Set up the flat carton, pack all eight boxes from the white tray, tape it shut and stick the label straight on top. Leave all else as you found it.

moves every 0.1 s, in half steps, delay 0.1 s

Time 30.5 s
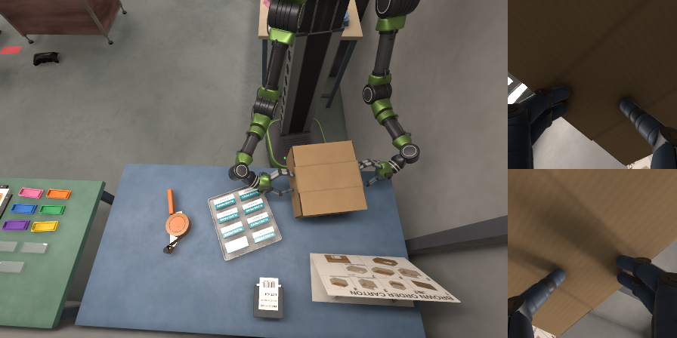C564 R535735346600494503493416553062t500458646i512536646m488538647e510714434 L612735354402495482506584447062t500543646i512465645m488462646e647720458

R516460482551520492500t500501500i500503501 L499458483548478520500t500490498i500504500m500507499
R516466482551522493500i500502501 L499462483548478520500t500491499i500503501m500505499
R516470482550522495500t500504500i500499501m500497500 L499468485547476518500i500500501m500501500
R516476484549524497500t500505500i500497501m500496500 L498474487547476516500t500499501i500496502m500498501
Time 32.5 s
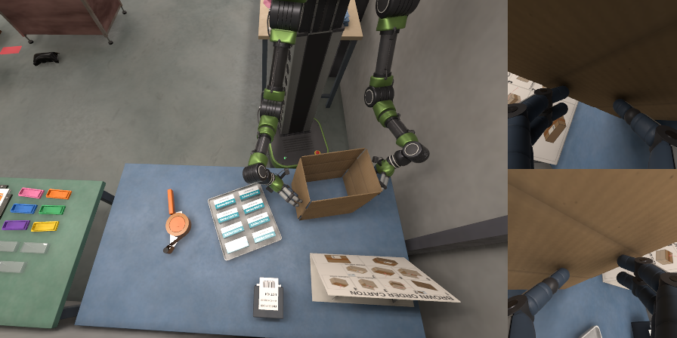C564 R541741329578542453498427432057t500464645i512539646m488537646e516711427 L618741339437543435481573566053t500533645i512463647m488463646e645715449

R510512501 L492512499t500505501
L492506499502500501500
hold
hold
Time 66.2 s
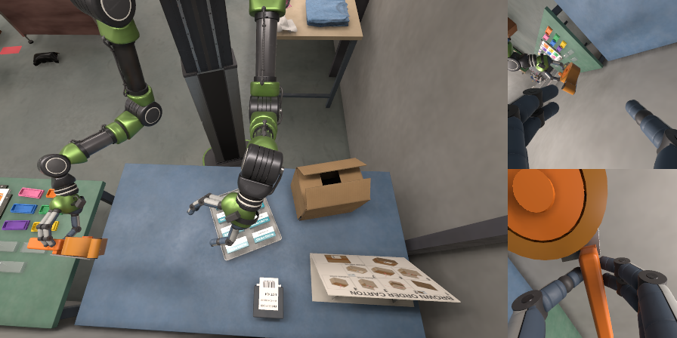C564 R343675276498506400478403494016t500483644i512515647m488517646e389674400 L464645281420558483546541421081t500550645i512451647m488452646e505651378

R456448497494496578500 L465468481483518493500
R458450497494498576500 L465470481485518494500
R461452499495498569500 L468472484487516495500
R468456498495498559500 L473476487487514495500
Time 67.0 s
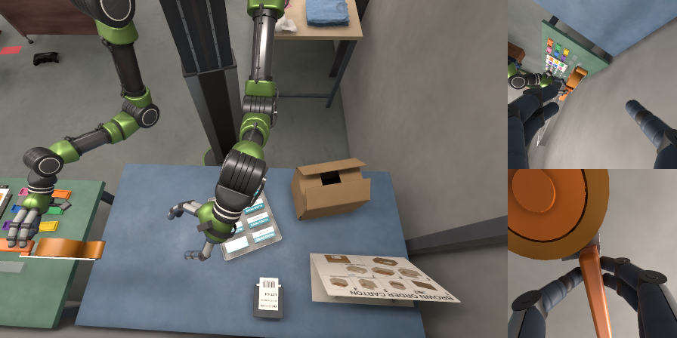C564 R332662274499500400546411500016t500483644i512515647m488517646e387673398 L454637275422561488534526410081t500550645i512451647m488452646e501644371

R503494503500500500500
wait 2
R503496503499500497500
hold
L502498505
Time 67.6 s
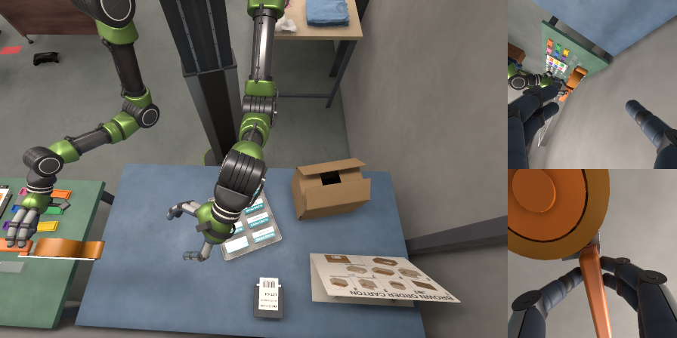C564 R332662274499500400547412500016t500483644i512515647m488517646e387673397 L454637275422561488534526410081t500550645i512451647m488452646e500644371

hold
Rt500520492m500482493 L504498506
hold
hold
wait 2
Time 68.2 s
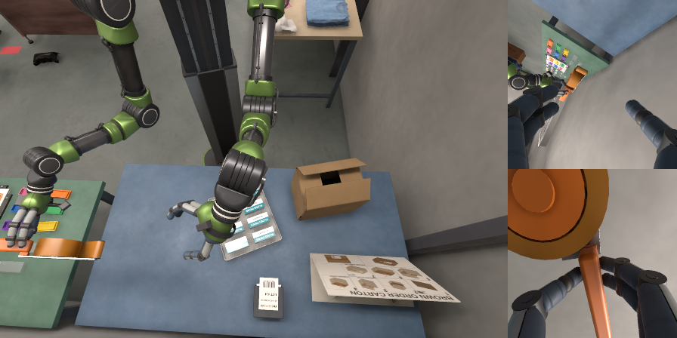C564 R332662274499500400547412500016t500483645i512515646m488517646e387673398 L454637275422561488534526410081t500550645i512451647m488452646e501644371

B499503501
B498510502
B496518503
B494526504
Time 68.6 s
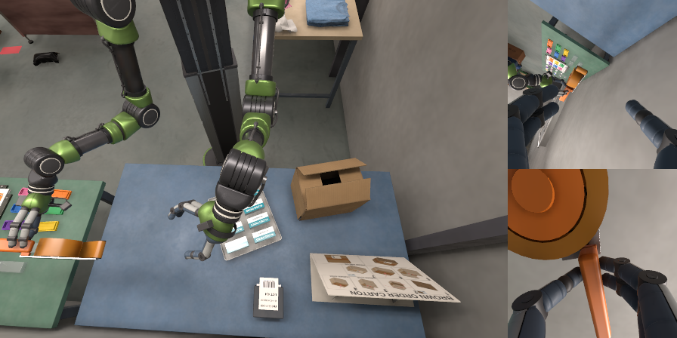C564 R334663274500500400546411500016t500483645i512515646m488517646e391673399 L456638276422561488535526410081t500550645i512451647m488452646e505644373

B492533505
R508490508 B491540506
B490546508
B488552509
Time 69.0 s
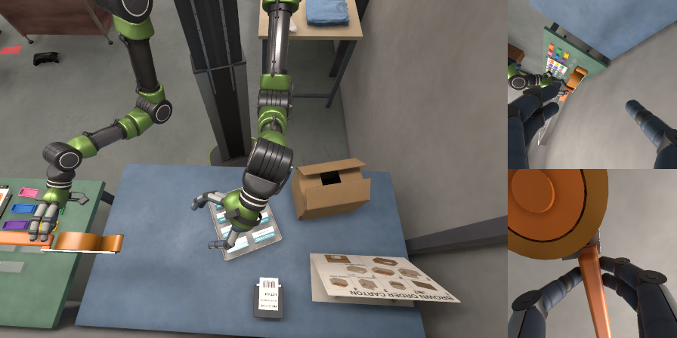C564 R351662279501500400547412501016t500482645i512515646m488517646e407673405 L474637283422561486536526410081t500550645i512451647m488452646e521644381

B487557510
B486561510
B485565511
L504496506 B483568511
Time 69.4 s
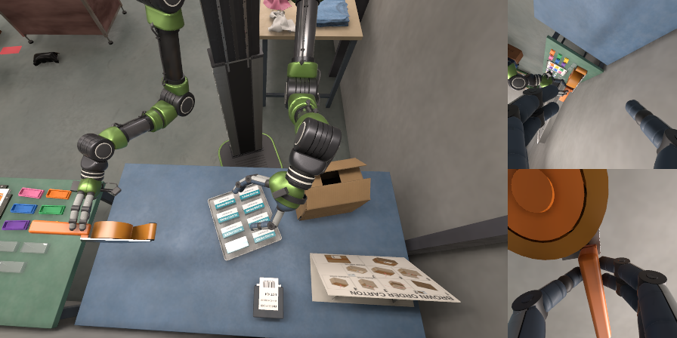C564 R378662287504500400546411502016t500482645i512515646m488517646e431673415 L500638294422561484538526412081t500550645i512451647m488452646e546644395

B483570512
B483572512
B483573512
B483573512
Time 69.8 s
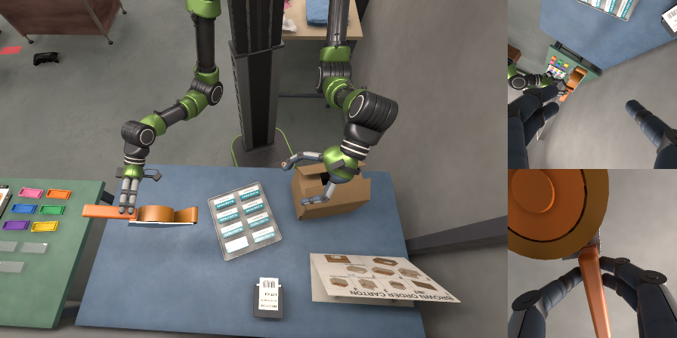C564 R411662299508500400546412504016t500482645i512515646m488517646e460673429 L533637310423561482541526413081t500550645i512451647m488452646e575644412

B483571512
B484569512
B484566511
B485563511
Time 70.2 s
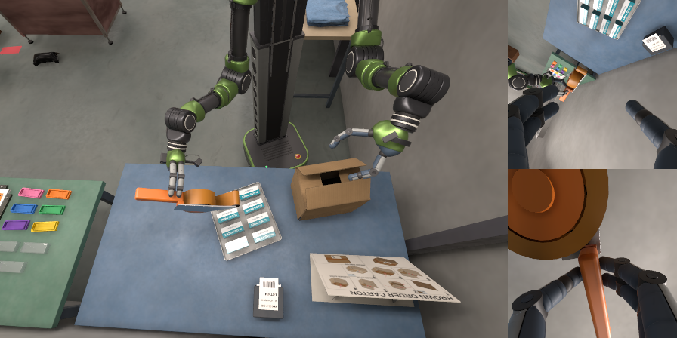C564 R444662311511500401546412505016t500482645i512515646m488517646e487673442 L565637327423561479545526414081t500550645i512451647m488452646e603644430

B486559510
Ri500484493 B488555509
R501498503501500498500 B489549508
B490543507
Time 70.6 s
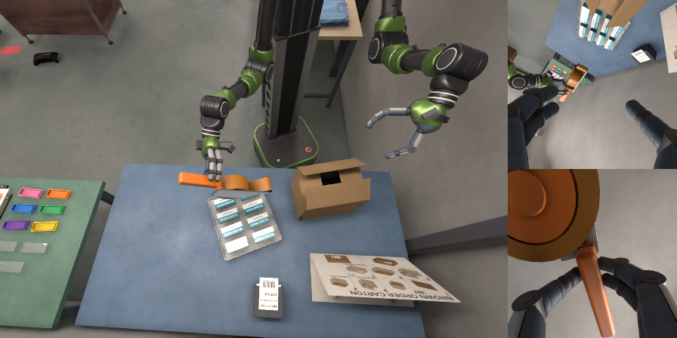C564 R470662323514500401546412507016t500482645i512513646m488517646e509673454 L591637342424561477547526416081t500550645i512451647m488452646e625644445

B491536506
B493529505
R494498501 B495522504
B497514503
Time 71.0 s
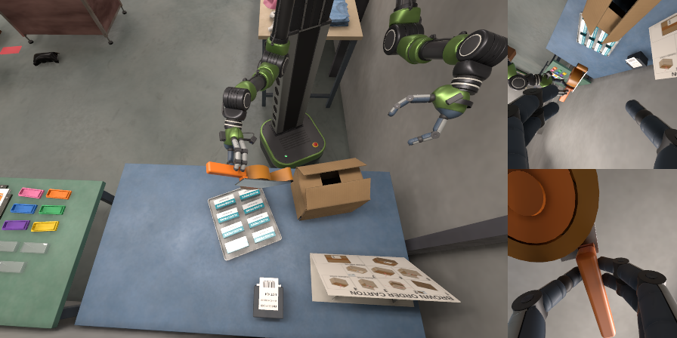C564 R486662330515500401546412507016t500482645i512513646m488517646e521673461 L607637351424561475548526416081t500550645i512451647m488452646e637644453

B499507501
hold
hold
hold
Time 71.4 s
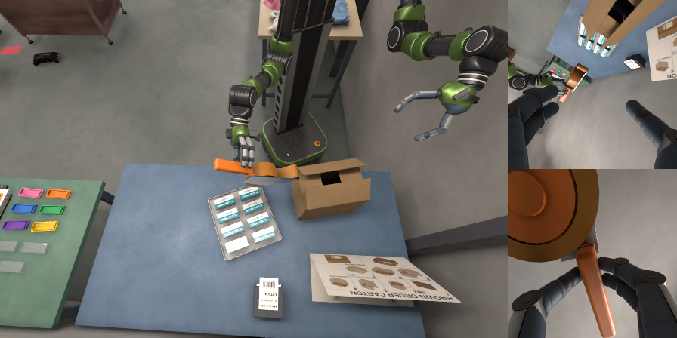C564 R488662331516500401546411507016t500482645i512513646m488517646e522673462 L609637352425561475549526417081t500550645i512451647m488452646e638644454

hold
hold
Rt500522490i500486494m500482492
hold
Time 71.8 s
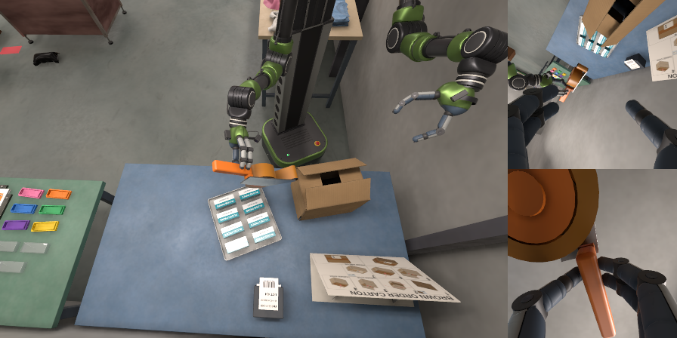C564 R488662331516500401546411507016t500482645i512513646m488517646e522673462 L608637352425561475549526417081t500550645i512451647m488452646e638644455

hold
hold
hold
hold
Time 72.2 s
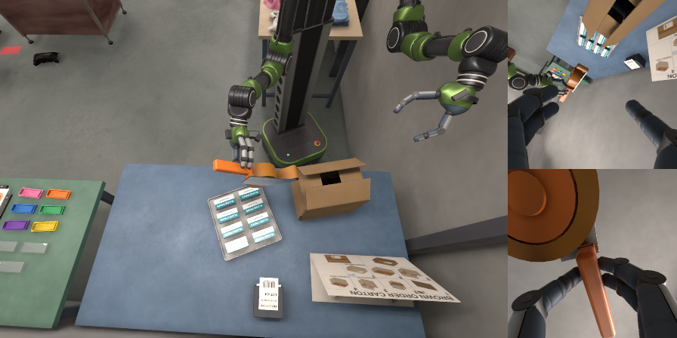C564 R488662331516500401546411507016t500482645i512513646m488517646e522673462 L609637352425561475549526417081t500550645i512451647m488452646e638644455

hold
hold
R502502504e498506496 L502504504e499504497
R501514503e498516496 L502516504e499514497
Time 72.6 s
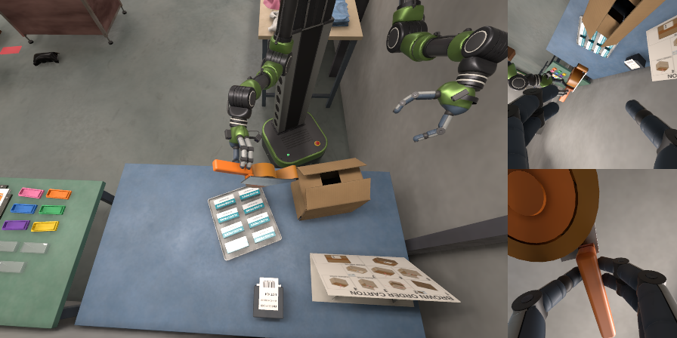C564 R488662331516500401546411507016t500482645i512513646m488517646e522674462 L609637352425561475549526417081t500550645i512451647m488452646e638644455

R501526503e498530496 L501528503e499528497
R501536503e498540496 L500538504e499538497
R502546504e499548497 L500548504e501546498
R502556504e500552500 L501558506e500552500
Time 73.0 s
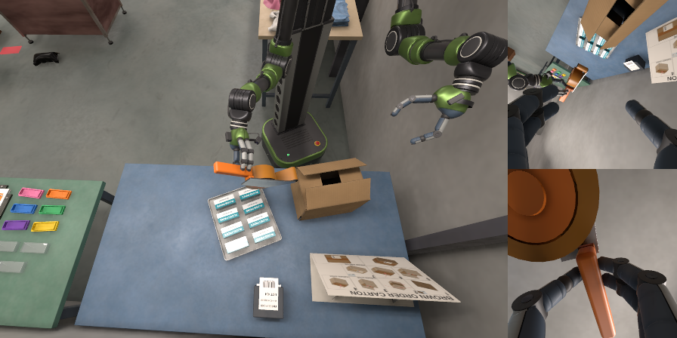C564 R488668331516500401546411507016t500482645i512513646m488517646e522680462 L608643352425561475549526417081t500550645i512451647m488452646e638650455

R502560504e500552500 L502562504e501554503
R502554504e501552498 L504558505e500552500
R502548504e499550497 L502550504e501550498
R501546506e499550497 L502548504e501548498
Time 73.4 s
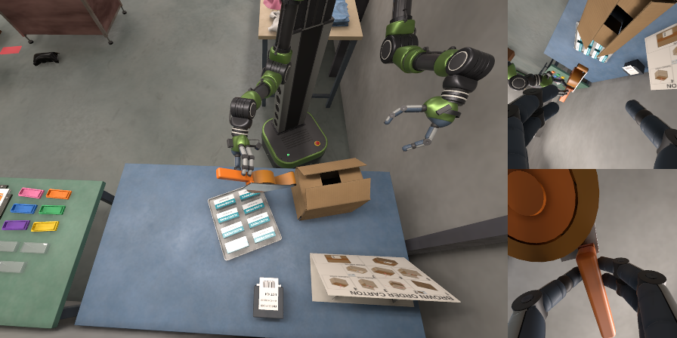C564 R488679331516500401546411507016t500482645i512513646m488517646e523689462 L609654352425561475549526417081t500550645i512451647m488452646e638660455

R500544504e498550496 L502546504e499546497
R500546504e498550496 L502548504e499548497
R501544503e499550494 L501546506e499548497
R502548504e499550497 L500550504e499550497
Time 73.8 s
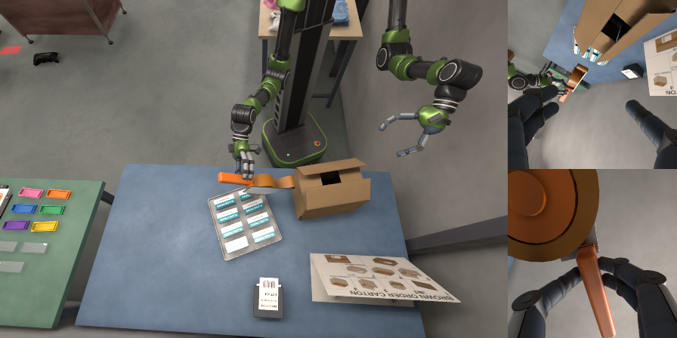C564 R488687331516500401546411507016t500482645i512513646m488517646e523698462 L609662352425561475549526417081t500550645i512451647m488452646e638669455

R502546504e499550497 L500548504e499548497
R502548504e499550497 L502550504e501548498
R501546503e498550496 L502548504e501548498
R501546503i500487495m500481492e498550496 L502548504e501548498
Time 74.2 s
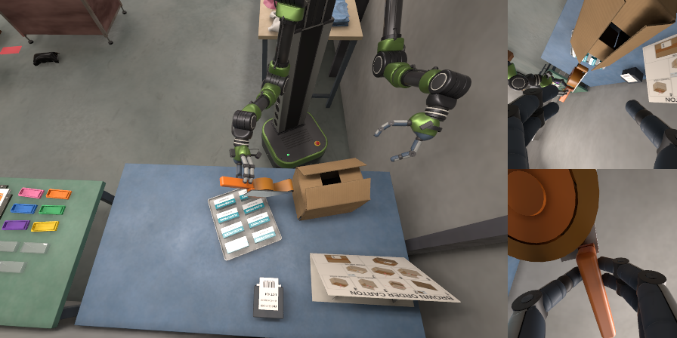C564 R488696331516500401546411507016t500482645i512513646m488517646e523707462 L609671352425561475549526417081t500550645i512451647m488452646e638678455

R501544503e498550496 L502546504e499548497
R502544504e499550497 L502546504e499548497
R502544504e499550497 L502546504e499548497
R502548504e499550497 L501550503e499550497
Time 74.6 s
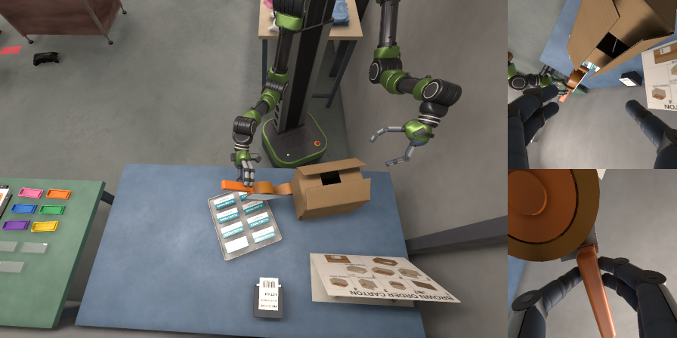C564 R488705331516500401546411507016t500482645i512514646m488517646e523716462 L609680352425561475549526417081t500550645i512451647m488452646e638687455

R501548503e499552497 L500550504e499550497
R501550503e499552497 L500552504e499550497
R501546503e498552496 L502550504e501550498
R502546504e499552497 L502548504e501550498
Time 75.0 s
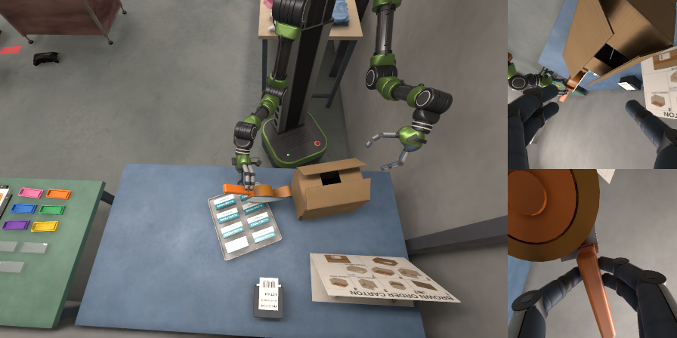C564 R488714331516500401546411507016t500482645i512514646m488517646e523725462 L608689352425561475549526417081t500550645i512451647m488452646e638696455

R502540504e499552494 L502544504e500548496
R502534504e497550493 L502536504e500544493
R501522503e497536493 L502524504e502530494
R501512503 L501512503
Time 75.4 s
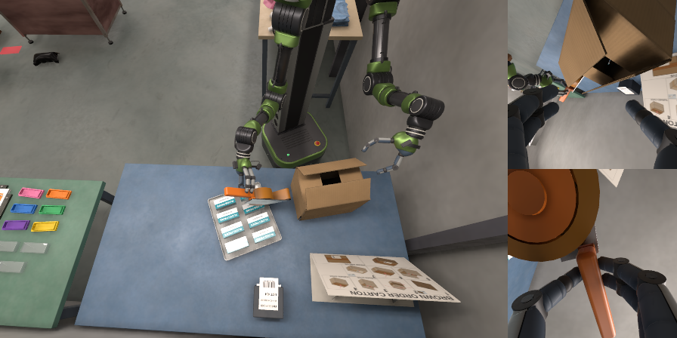C564 R488722331516500401546411507016t500482645i512514646m488517646e522733462 L609697352425561475549526417081t500550645i512451647m488452646e638704454

hold
hold
L501500506
hold
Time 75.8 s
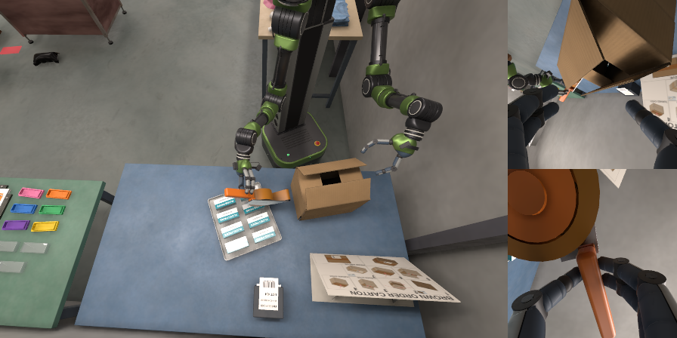C564 R488723331516500401546411507016t500482645i512514646m488517646e522734462 L609698352425561475549526417081t500550645i512451647m488452646e638704454

hold
R502496501 L490504496496504495500
R503496499498500499500 L477510488493508489500
R503496495 L459516479489512484500
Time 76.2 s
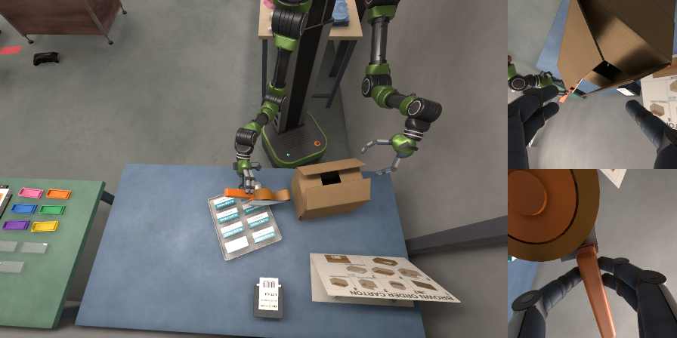C564 R488723330516500401546411507016t500482645i512514646m488517646e522734461 L607699351426562476547524415081t500550645i512451647m488452646e637704454

R504498493497502498500 L451520473487514480500
R504496493 L451518473487514480500
R503496495496502500500 L462516478488512481500
L477508488
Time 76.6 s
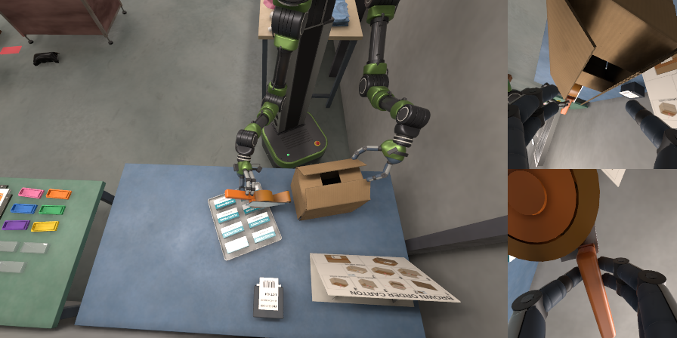C564 R488723329515499401546411508016t500482645i512514646m488517646e522734461 L599703346431569477542512410081t500550645i512451647m488452646e632701452

hold
L499498502
hold
hold
hold
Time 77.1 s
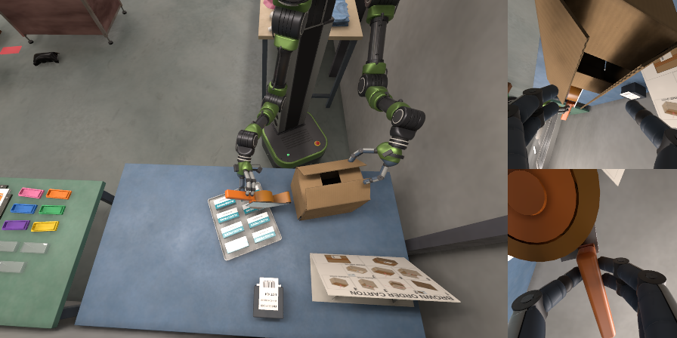C564 R489723329515498401546412509016t500482645i512514646m488517646e523734461 L598703345433570477541510410081t500550645i512451647m488452646e631701451

hold
R503496502
Ri500488496
hold
R502494504
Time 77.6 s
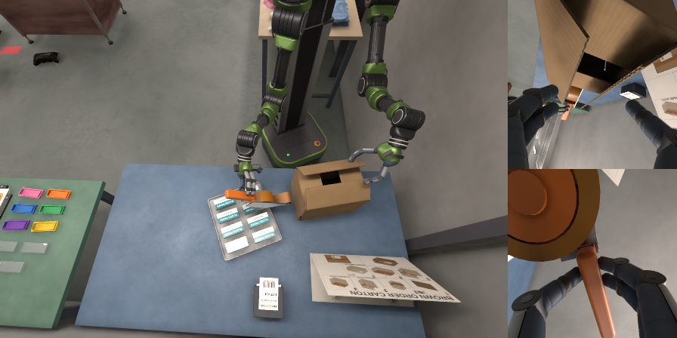C564 R489723328515498401546412509016t500482645i512514646m488517646e523734461 L598703345433570477542510410081t500550645i512451647m488452646e631701451

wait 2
R502496504 L500504504t500495500i500504500m500505500
R504496505 L501514506i500505500
R505496508 L501530506500502500500t500495500i500505500m500506500
R508494510 L502542504t500496500i500505500m500504500
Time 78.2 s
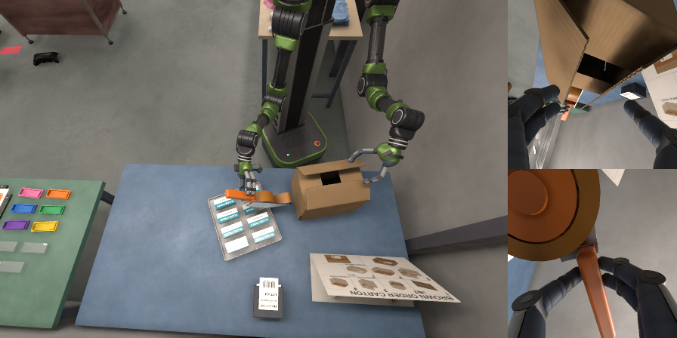C564 R489723329515498401546412509016t500482645i512514646m488517646e523734461 L597705345433570477541510410073t500546645i512455647m488455646e631702452

R510494511501500498500 L502554504500502500500t500495500m500504500
R512494510 L502560504500502500500t500498500m500502500
R512496510 L501560506t500496500i500503500m500504500
R513496513499502497500 L501558506500502500500t500501500i500501500m500500501
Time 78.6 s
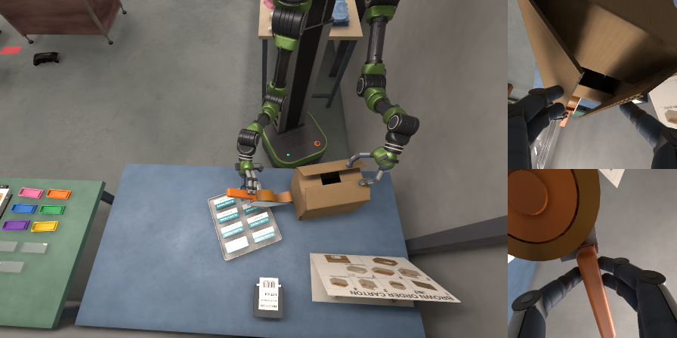C564 R491723330515499401546412508016t500482645i512514646m488517646e524734463 L598714345432570478540510409066t500542645i512458646m488459646e632704454

R511494512 L501554506t500501500m500499500
R511494512 L501550503i500501500
R512496510501500498500 L501544503
R515498510500500496500 L501540503t500502501i500501501
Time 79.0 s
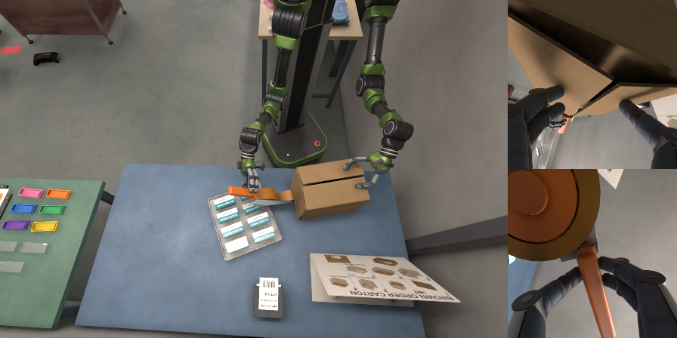C564 R492722332514498401546411508016t500482645i512514646m488517646e525735464 L598722345432570478539510409065t500541645i512459646m488459647e632706456

R519496507501500491500 L502534504
R522496507501500487500 L501528506
R523496505501500487500 L500524504t500504500
R521498504501500487500 L500524504503502499500t500504500
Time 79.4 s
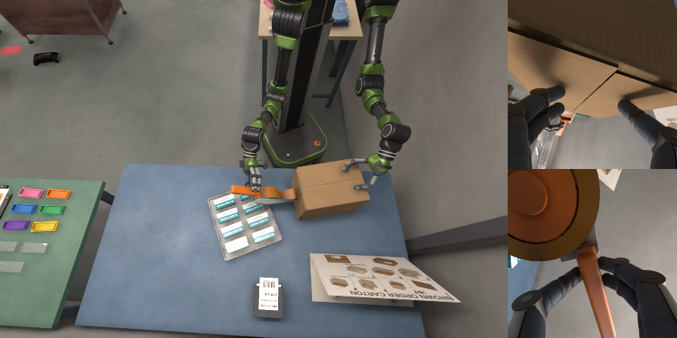C564 R495722333514499401541409507016t500482645i512514646m488517646e526735466 L598724345432570477540509409064t500540646i512460646m488459646e632707457

R515498502502500489500 Lt500505500
R512498500501498491500 Lt500505501
R509498501 Li500499501
Lt500505501
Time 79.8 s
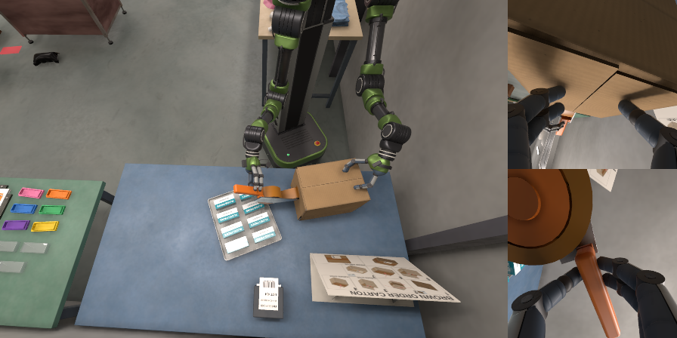C564 R497722333514499401537407506017t500481645i512513646m488518646e526735466 L598724345431569478539510409064t500541645i512460646m488459646e632707457

Lt500505501
Lt500506501i500498501
Rt500523489i500490496m500479491
hold
R507494500502500494500 Li500497500
R506490499 Lt500506500i500496500
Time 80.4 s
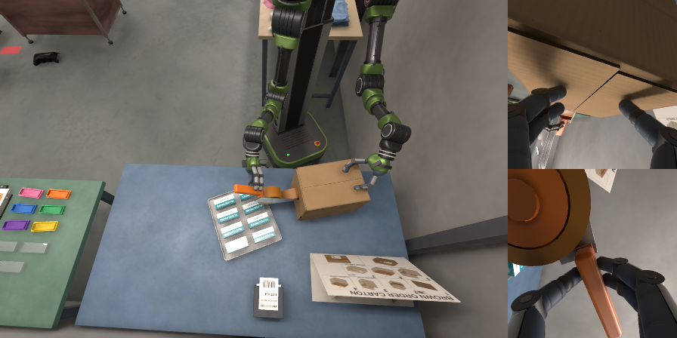C564 R497722334514499401537407506017t500481645i512513646m488518646e526735466 L598724345432569477540509409064t500541646i512461647m488459646e632707457

R507482497502500489500
R506474494500498488500
R505466492501498487500 Lt500507500i500495501
R504460490500498488500
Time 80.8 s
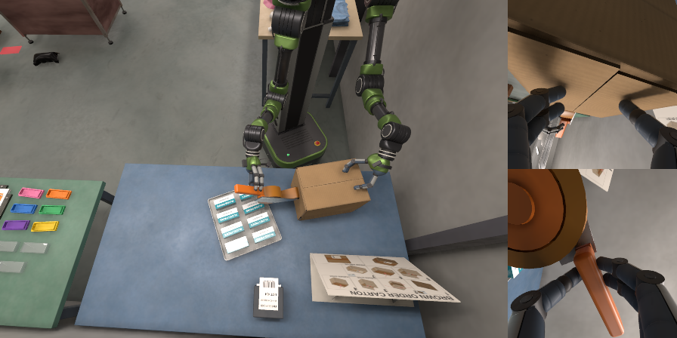C564 R498719333514499401533406506017t500481645i512512646m488518647e525735464 L598724345432569477540509409064t500541645i512461646m488459646e632707457

R503456492502500494500
R503450495498500503500 Li500494501
R508438498497500517500
R516428501494500532500
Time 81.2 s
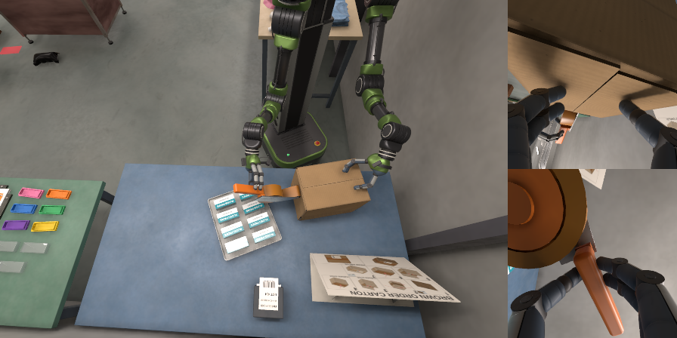C564 R498711331514499401536407506017t500481645i512513646m488518647e524734460 L598724345431569477540509409064t500541645i512461646m488459646e632707457

R528414504493500545500 Lt500508500i500493501
R542404505492500554500
R556400509489500562500 Lt500508501i500493502
R569404511489502566500 Li500492502
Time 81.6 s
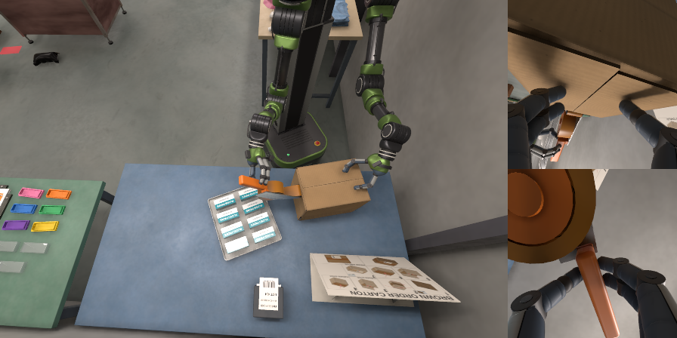C564 R504696332515499401563423511016t500482644i512514646m488518646e525733457 L598724345431569478539509409065t500542645i512461646m488459646e632707457

R581414514488502571500
R590424514488502571500 Li500491501
R597436514487500572500
R604448516487500572500
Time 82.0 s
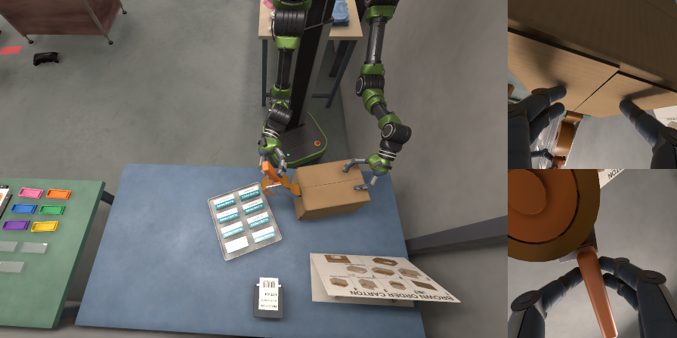C564 R519682335515498401589457514016t500483644i512514647m488518646e531733456 L598724345431569478539510409065t500542646i512461647m488459646e632707457

R608460516487500572500 Lt500508500i500490501
R611470518487500572500
R614482518487500572500t500521491i500486495m500479490
R614494518487500572500
